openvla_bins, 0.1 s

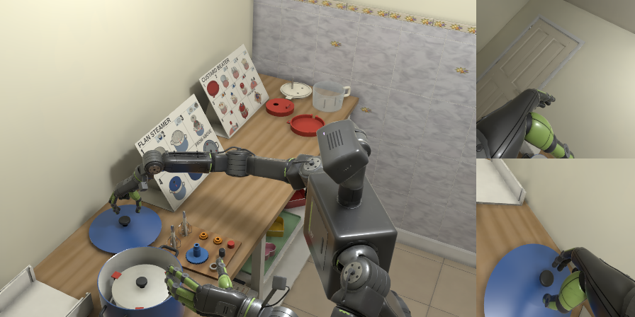R -388 180 1981, 0 82 57, -100 -2 2, 54, tips 15 13 124, 24 81 125, 6 81 125, -10 41 66, -21 39 60. L -91 235 1220, -47 -51 72, 85 -6 52, 96, tips 15 12 123, 21 -106 124, 4 -106 125, -13 -107 122, -28 -104 102. Base. Camera 1400, 1 -81 -58

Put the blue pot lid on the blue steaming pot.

124 133 132 128 128 128 144 128 128 128 128 128 128 128 128 128 128 128 128 128 128 128 128 128 128 128 128 128 255 128 128 128 128 128 128 128 128 128 128 128 128 128 128 128 128 128 128
